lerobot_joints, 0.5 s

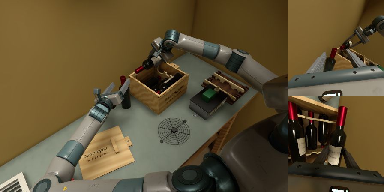R joints 79 16 -68 75 -129 81 -53, 844 -57 217, 53 9 -84, 81 26 53, 58. L joints 60 61 -72 109 -133 8 53, 724 202 246, 72 -67 -18, -56 -71 43, 86. Torso joints 774. Base. Camera -34 425 989, 61 -29 -73, -45 -90 -2
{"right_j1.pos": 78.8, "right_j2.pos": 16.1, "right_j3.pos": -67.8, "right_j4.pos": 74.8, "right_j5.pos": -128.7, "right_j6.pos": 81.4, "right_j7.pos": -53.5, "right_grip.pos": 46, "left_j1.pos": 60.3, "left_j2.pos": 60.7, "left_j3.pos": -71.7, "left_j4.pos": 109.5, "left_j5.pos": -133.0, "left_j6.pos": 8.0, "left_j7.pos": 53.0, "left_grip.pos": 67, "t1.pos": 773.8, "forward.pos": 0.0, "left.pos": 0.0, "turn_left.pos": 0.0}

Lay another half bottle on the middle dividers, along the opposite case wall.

{"right_j1.pos": 78.9, "right_j2.pos": 16.2, "right_j3.pos": -67.8, "right_j4.pos": 75.1, "right_j5.pos": -128.8, "right_j6.pos": 81.6, "right_j7.pos": -53.3, "right_grip.pos": 38, "left_j1.pos": 70.6, "left_j2.pos": 56.8, "left_j3.pos": -99.9, "left_j4.pos": 88.8, "left_j5.pos": -144.6, "left_j6.pos": -27.8, "left_j7.pos": 49.2, "left_grip.pos": 67, "t1.pos": 774.1, "forward.pos": 0.0, "left.pos": 0.0, "turn_left.pos": 0.0}
